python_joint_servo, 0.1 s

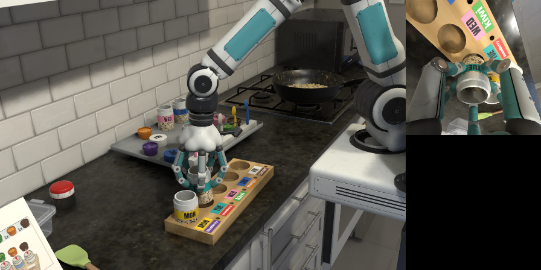R joints -39 13 120 4 42 -57, 410 303 93, 3 9 -100, -5 100 8, 52, tips 0 -35 146, 34 -11 147, 20 27 147, -20 27 146, -32 -11 146. Torso joints 701. Base. Camera -152 1090 616, 53 -76 -38, -83 -56 -4
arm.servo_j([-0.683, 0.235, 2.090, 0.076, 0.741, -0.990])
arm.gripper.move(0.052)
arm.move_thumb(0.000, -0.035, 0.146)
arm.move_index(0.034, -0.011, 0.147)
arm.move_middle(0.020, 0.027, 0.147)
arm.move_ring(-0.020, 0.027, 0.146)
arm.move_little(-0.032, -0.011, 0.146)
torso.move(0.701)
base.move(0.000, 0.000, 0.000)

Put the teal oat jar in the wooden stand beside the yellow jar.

arm.servo_j([-0.683, 0.234, 2.089, 0.075, 0.742, -0.990])
arm.gripper.move(0.037)
arm.move_thumb(0.000, -0.020, 0.140)
arm.move_index(0.013, -0.004, 0.138)
arm.move_middle(0.006, 0.010, 0.138)
arm.move_ring(-0.009, 0.012, 0.139)
arm.move_little(-0.013, -0.004, 0.138)
